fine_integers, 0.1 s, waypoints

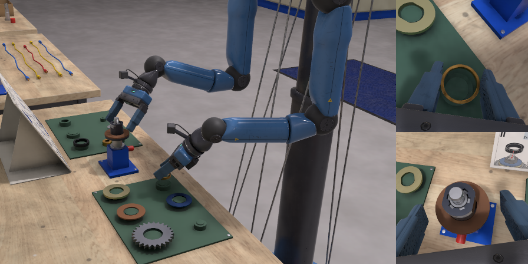R 528 -199 154, 67 22 -71, 32 -95 0, 94. L 470 -5 58, 50 -50 -71, -71 -71 0, 49. Base. Camera 1062 1208 782, -46 -79 -40, -87 49 3
52840,-19930,15384,-27609,-4516,-11420,9400,46959,-504,5773,24603,-10215,10130,4875,0,0,0

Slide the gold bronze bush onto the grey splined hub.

49840,-27421,17331,-28563,-2545,-11213,9400,49065,-6066,13042,24598,-10218,10145,3878,-10,-44,6
